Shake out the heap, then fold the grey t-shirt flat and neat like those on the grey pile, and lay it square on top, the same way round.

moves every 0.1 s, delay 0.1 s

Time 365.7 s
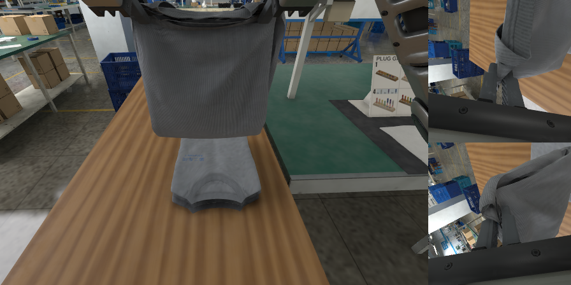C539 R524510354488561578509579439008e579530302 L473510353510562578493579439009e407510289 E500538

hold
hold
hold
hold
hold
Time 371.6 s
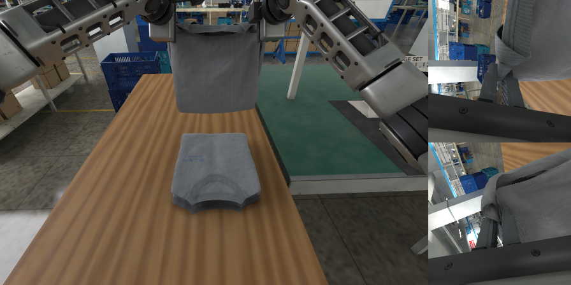C539 R529522407484539591507592461008e571536304 L477522405510539591496592461009e429522301 E500538

R499509511 L498508510502500500500
R499509510501500500500 L499509510
R499508509502500500500 L499510510
R499509509 L499509509501500500500
R499510509 L499509508
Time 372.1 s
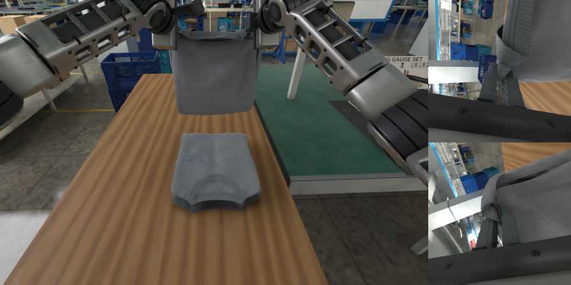C539 R528527412484537591507593463008e568536304 L477527411510538592496593462009e432525302 E500538

R499510508501500500500 L499510508501500500500
R500511508 L500511508
R500512508501500500500 L500512508501500500500
R500512508 L500511508
R500512508501500500500 L499512508501499500500
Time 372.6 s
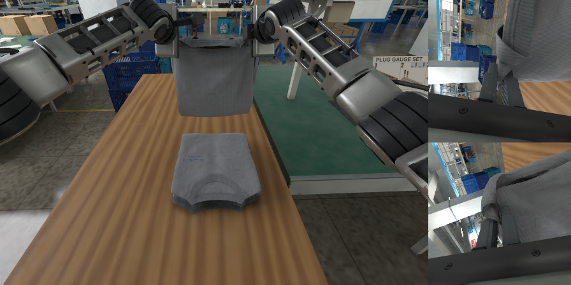C539 R528533417483536592507593464008e564537304 L476533415510537593496593464009e435528303 E500538

R500512507502500500500 L500512507
R500513506 L500513507501500500500
R500513506 L499513506
R499512506501500500500 L500513505501500500500
R500513505 L500514504501500500500
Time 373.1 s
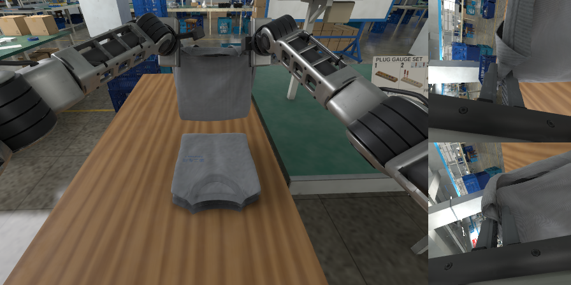C539 R528540421483535592506594466008e561539304 L476540419510535593496594465009e439531304 E500538

R500514503501500500500 L500513503
R500513502 L499513502501500500500
R500513501 L500513501
R501514501 L500514501
R500514501 L500514501
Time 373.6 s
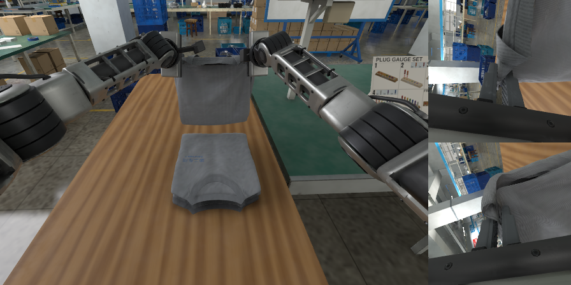C539 R528548422483534592506594466008e560542304 L476548420510534593496594466009e440535304 E500538

R500513501 L500514501
R500511500 L500511501
R500508500 L500507500
L500504499
R500501500
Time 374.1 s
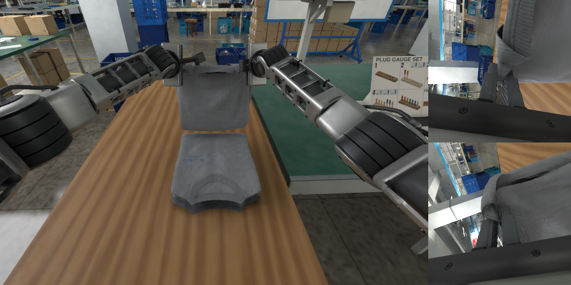C539 R528554423483534593506594467008e560544304 L476553421510534593496594466009e440538304 E500538

L500500500
hold
hold
hold
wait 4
R500503500 L500503500
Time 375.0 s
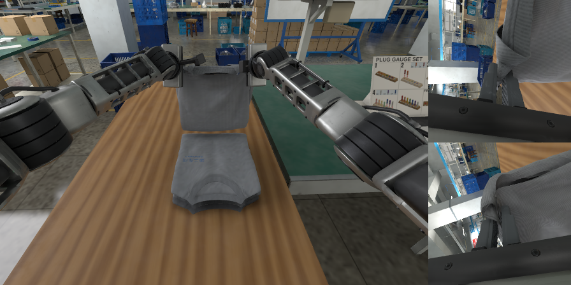C539 R528554423483534593506594467008e560544304 L476554421510534593496594466009e440538304 E500538

R500507500 L500507500
R500511500 L500511500
R500512498500500500500 L500511500500500499500
R500510494498500500500 L501510495498500499500
R501508490496500500500 L501508490496500500500e489499499
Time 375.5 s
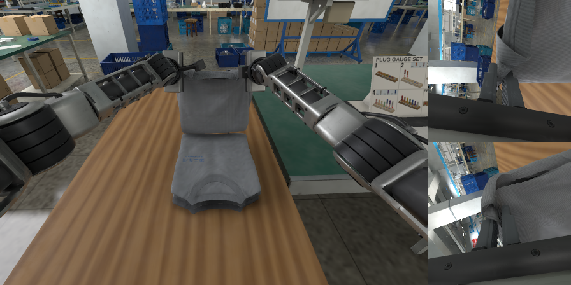C539 R528559421483535592506594465008e561547303 L476559420510535593497594465009e440540303 E500538

R501507486496500499500 L500507486496499501500
R501506484496500499500 L499506484496499501500
R501507484496500499500 L500507484496500500500
R501506486496500499500 L500507485496500500500
R500507486497500499500 L501508486496500500500
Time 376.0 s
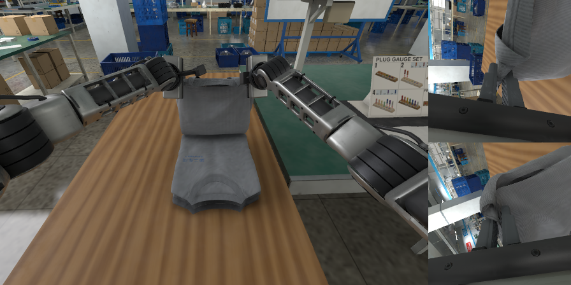C539 R528562414484543589508590458008e568553301 L477562412509542590496591458009e432540302 E500538

R500507487497500499500 L501507487496500501500
R500508486496500500500 L501507487496500501500
R501507487496500500500 L500507486497500500500
R501508487497500499500 L500507486497500500500
R500507487497500499500 L500507487497500500500
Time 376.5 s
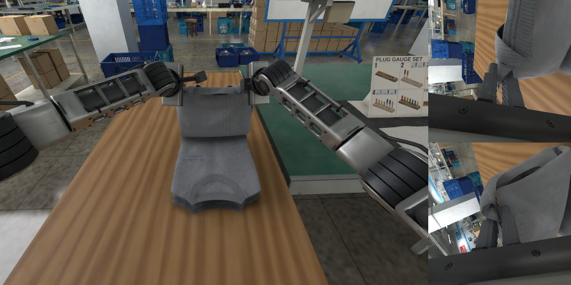C539 R528566407485548586509588452008e573557299 L477566405509548587496588452009e427542301 E500538

R500507487497500499500 L501508487497501500500
R500508487 L500508487497500500500
R501508487498500500500 L500508487498500501500
R501508487498500500500 L501508487498500501500
R501508487498500500500 L500508487498500500500
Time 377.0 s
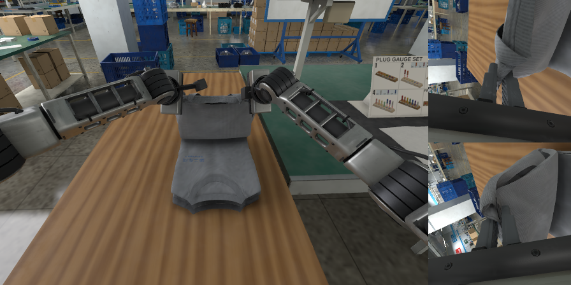C539 R528570400485552584509586449008e576560297 L477570398509552585495586449009e423543299 E500538

R500509487498500499500 L500508488498500500500
R500509488498500499500 L501509488498500500500
R500508488498500499500 L501509488497500500500
R501509488498500500500 L501509488
R500509488 L500509488e493500497
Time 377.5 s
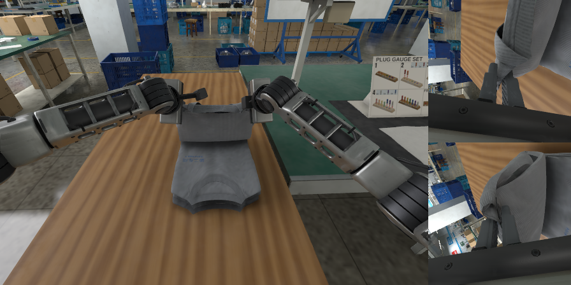C539 R529575393486555582510584446008e580564294 L478575392509555583495583445009e420545298 E500538

R500509488499500500500 L500509488499500500500e493500497
R501509488 L500508488
R501509489 L501509488
R500510489 L500509489
R500509489499500500500 L500509489499500500500
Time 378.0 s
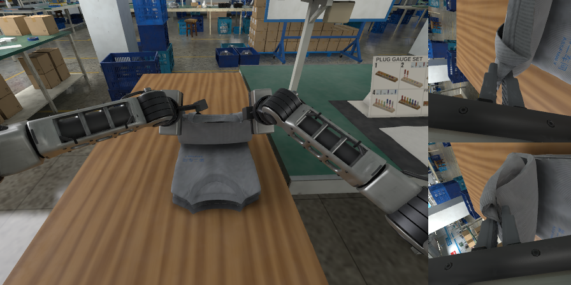C539 R529580387486556582510583445008e583568291 L478579385509556582495583444009e416546296 E500538

R500510489 L501510488
R500510489 L501510489
R500510489 L500510490
R501507491499500499500 L500508491
R501506494 L500506493
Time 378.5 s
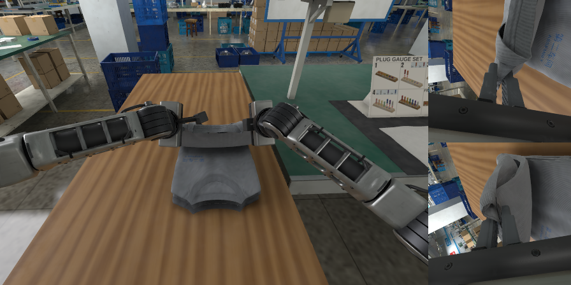C539 R529585381486557581510582444008e586572287 L478585379509557582495582443009e413550294 E500538

R500503497
hold
hold
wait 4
R500502498 L500502498
R500504495501500500500 L500504495
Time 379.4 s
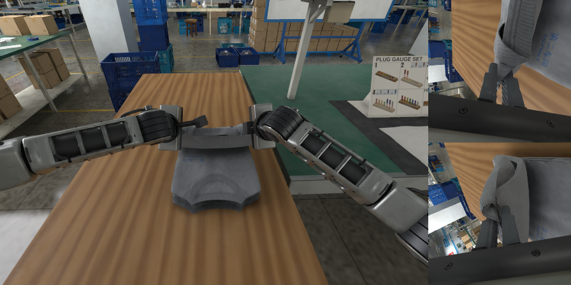C539 R529586380486557581510582444008e587573286 L478586378509557582495582444009e413550293 E500538

R501506492 L500507492
R500508491501499500500 L500508490501500501500
R500509490e507503493 L499509490
R501510490501500500500 L500509490501500500500
R500509490501500501500 L500510490501500500500
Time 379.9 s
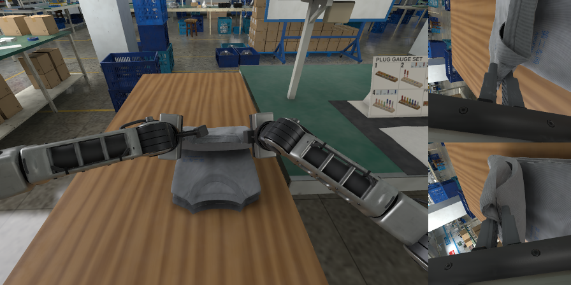C539 R529590376485556582510583445008e589575283 L478590374509556582494583444009e412553292 E500538

R500509490501500501500 L500511490501500500500
R501509491501500500500 L500509491
R501510491501500500500 L500509490501500500500
R500510491501500500500 L500509491502500500500
R500510491502500500500 L500510491
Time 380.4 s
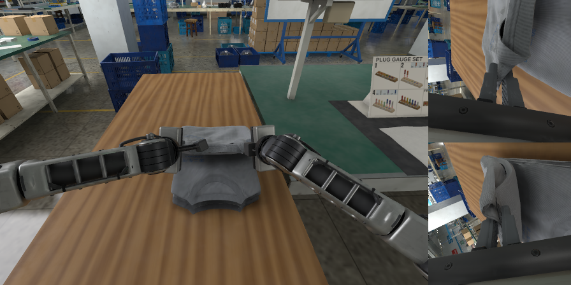C539 R530596370485554583509584447008e592579278 L478596368509554584494584447009e410557289 E500538

R500510491 L500510491501500500500
R501510491502500500500 L500510491502500500500
R501509491502500500500 L500510491502500500500
R500510491502500501500 L500510491502500500500
R500510492502500501500 L500510491502500500500
